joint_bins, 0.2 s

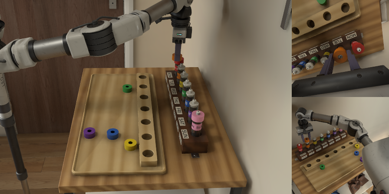R joints -5 103 -88 57 -80 99 -126, 777 366 161, -1 0 -100, -15 99 0, 37. Torso joints 600. Base. Camera 939 -804 696, -20 83 -53, 97 25 2

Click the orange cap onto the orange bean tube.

121 126 125 110 125 128 116 1 128 128 128 128
